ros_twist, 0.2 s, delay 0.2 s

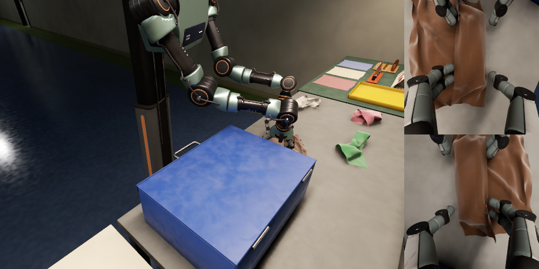R 531 -59 858, -5 37 -93, 100 9 -2, 63, tips 0 -41 145, 12 39 147, -12 39 146. L 521 54 860, -3 -44 -90, -99 -7 7, 62, tips 0 40 145, 12 -39 147, -12 -39 146. Base. Camera 517 -967 1458, -29 79 -54, 94 35 0

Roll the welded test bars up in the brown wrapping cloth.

right_twist: {linear: {x: 0.003, y: 0.004, z: 0.046}, angular: {x: 0.00, y: 0.00, z: 0.00}}
right_gripper: {position: 0.063}
right_thumb: {thumb_x: 0.000, thumb_y: 0.000, thumb_z: 0.000}
right_index: {index_x: 0.000, index_y: 0.000, index_z: 0.000}
right_middle: {middle_x: 0.000, middle_y: 0.000, middle_z: 0.000}
left_twist: {linear: {x: 0.004, y: 0.001, z: 0.047}, angular: {x: 0.00, y: 0.00, z: 0.00}}
left_gripper: {position: 0.063}
left_thumb: {thumb_x: 0.000, thumb_y: 0.000, thumb_z: 0.000}
left_index: {index_x: 0.000, index_y: 0.000, index_z: 0.000}
left_middle: {middle_x: 0.000, middle_y: 0.000, middle_z: 0.000}
cmd_vel: {linear: {x: 0.000, y: 0.000}, angular: {z: 0.00}}
